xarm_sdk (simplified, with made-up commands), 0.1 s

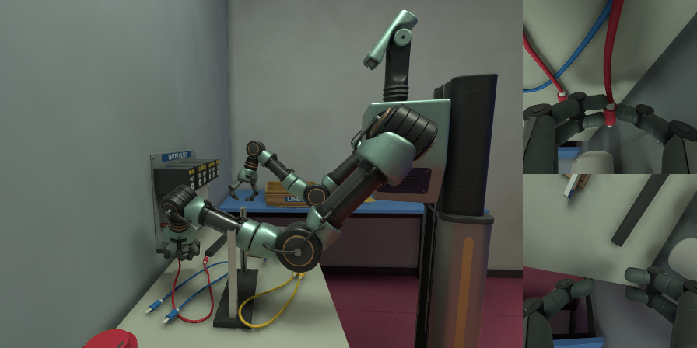R 613 -166 151, 28 6 -96, 72 65 26, 31, tips 0 -25 129, 12 24 130, -12 24 130. L 661 211 55, 34 -39 -85, 84 54 9, 8, tips 0 14 129, 12 -10 130, -12 -12 131. Base. Camera 180 839 408, 32 -94 -13, -95 -32 -1
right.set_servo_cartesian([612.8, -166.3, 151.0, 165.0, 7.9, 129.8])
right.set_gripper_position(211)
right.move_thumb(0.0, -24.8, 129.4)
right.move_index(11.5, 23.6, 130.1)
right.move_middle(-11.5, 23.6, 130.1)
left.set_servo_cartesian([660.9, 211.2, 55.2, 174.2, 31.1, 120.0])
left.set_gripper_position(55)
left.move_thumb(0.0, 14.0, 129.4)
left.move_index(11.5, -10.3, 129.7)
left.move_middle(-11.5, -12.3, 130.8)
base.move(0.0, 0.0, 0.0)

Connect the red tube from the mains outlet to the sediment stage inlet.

right.set_servo_cartesian([612.6, -166.3, 151.3, 164.9, 8.0, 129.8])
right.set_gripper_position(208)
right.move_thumb(0.0, -24.2, 129.4)
right.move_index(11.5, 23.7, 129.9)
right.move_middle(-11.5, 23.7, 129.9)
left.set_servo_cartesian([661.4, 220.4, 70.1, 170.7, 35.1, 126.4])
left.set_gripper_position(0)
left.move_thumb(0.0, 3.7, 123.7)
left.move_index(11.5, -4.6, 126.3)
left.move_middle(-11.5, -2.6, 126.1)
base.move(-0.1, -0.2, 0.0)
